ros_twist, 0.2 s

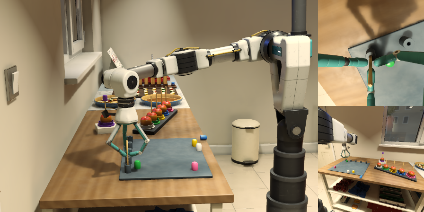R 640 145 853, 0 0 -100, -77 -64 0, 13, tips 0 -13 168, 11 6 168, -11 6 168. Base. Camera 571 1597 1379, -3 -98 -22, -100 3 -1

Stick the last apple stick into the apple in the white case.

twist: {linear: {x: 0.000, y: 0.000, z: 0.000}, angular: {x: 0.00, y: 0.00, z: 0.00}}
gripper: {position: 0.011}
thumb: {thumb_x: 0.000, thumb_y: 0.007, thumb_z: 0.000}
index: {index_x: -0.007, index_y: -0.005, index_z: 0.000}
middle: {middle_x: 0.008, middle_y: -0.003, middle_z: 0.000}
cmd_vel: {linear: {x: 0.000, y: 0.000}, angular: {z: 0.00}}
